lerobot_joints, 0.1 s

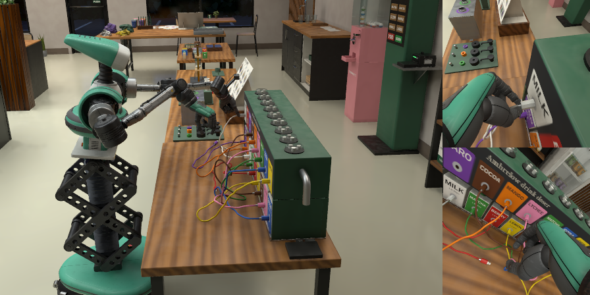R joints 90 83 -61 122 72 -83 48, 473 -329 267, 2 0 -100, 98 -17 2, 13, tips 15 27 124, 15 67 126, 6 43 74, -10 40 66, -22 39 59. L joints 91 10 -71 65 36 -107 148, 674 89 208, 54 -14 -83, 5 -98 20, 0, tips 12 -41 123, 16 -57 127, 6 -45 63, -10 -42 57, -22 -42 51. Torso joints 226. Base. Camera 309 -2096 875, 12 93 -36, 99 -13 -2
{"right_j1.pos": 90.3, "right_j2.pos": 82.9, "right_j3.pos": -60.8, "right_j4.pos": 122.3, "right_j5.pos": 72.1, "right_j6.pos": -83.0, "right_j7.pos": 47.8, "right_grip.pos": 14, "right_thumb_x.pos": 15.4, "right_thumb_y.pos": 26.9, "right_thumb_z.pos": 124.2, "right_index_x.pos": 15.4, "right_index_y.pos": 66.9, "right_index_z.pos": 125.6, "right_middle_x.pos": 6.4, "right_middle_y.pos": 43.2, "right_middle_z.pos": 74.2, "right_ring_x.pos": -9.8, "right_ring_y.pos": 39.9, "right_ring_z.pos": 65.8, "right_little_x.pos": -21.6, "right_little_y.pos": 39.3, "right_little_z.pos": 59.5, "left_j1.pos": 91.2, "left_j2.pos": 10.1, "left_j3.pos": -71.4, "left_j4.pos": 64.6, "left_j5.pos": 36.1, "left_j6.pos": -107.1, "left_j7.pos": 148.1, "left_grip.pos": 0, "left_thumb_x.pos": 11.6, "left_thumb_y.pos": -40.6, "left_thumb_z.pos": 122.9, "left_index_x.pos": 15.6, "left_index_y.pos": -57.4, "left_index_z.pos": 126.7, "left_middle_x.pos": 6.3, "left_middle_y.pos": -45.3, "left_middle_z.pos": 63.1, "left_ring_x.pos": -10.5, "left_ring_y.pos": -42.1, "left_ring_z.pos": 56.5, "left_little_x.pos": -22.0, "left_little_y.pos": -41.8, "left_little_z.pos": 51.1, "t1.pos": 226.5, "forward.pos": 0.0, "left.pos": 0.0, "turn_left.pos": 0.0}

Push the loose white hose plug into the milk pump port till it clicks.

{"right_j1.pos": 90.1, "right_j2.pos": 82.5, "right_j3.pos": -61.0, "right_j4.pos": 121.5, "right_j5.pos": 71.9, "right_j6.pos": -82.7, "right_j7.pos": 47.4, "right_grip.pos": 14, "right_thumb_x.pos": 15.4, "right_thumb_y.pos": 26.9, "right_thumb_z.pos": 124.2, "right_index_x.pos": 15.3, "right_index_y.pos": 66.8, "right_index_z.pos": 125.6, "right_middle_x.pos": 6.3, "right_middle_y.pos": 43.1, "right_middle_z.pos": 74.2, "right_ring_x.pos": -9.8, "right_ring_y.pos": 39.8, "right_ring_z.pos": 65.8, "right_little_x.pos": -21.4, "right_little_y.pos": 39.3, "right_little_z.pos": 59.5, "left_j1.pos": 91.4, "left_j2.pos": 9.1, "left_j3.pos": -71.6, "left_j4.pos": 62.6, "left_j5.pos": 35.6, "left_j6.pos": -105.5, "left_j7.pos": 147.4, "left_grip.pos": 0, "left_thumb_x.pos": 17.9, "left_thumb_y.pos": -61.8, "left_thumb_z.pos": 113.4, "left_index_x.pos": 21.3, "left_index_y.pos": -27.4, "left_index_z.pos": 112.8, "left_middle_x.pos": 6.2, "left_middle_y.pos": -45.3, "left_middle_z.pos": 63.0, "left_ring_x.pos": -10.7, "left_ring_y.pos": -42.3, "left_ring_z.pos": 56.4, "left_little_x.pos": -21.5, "left_little_y.pos": -41.8, "left_little_z.pos": 50.9, "t1.pos": 226.5, "forward.pos": 0.1, "left.pos": 0.0, "turn_left.pos": 0.0}
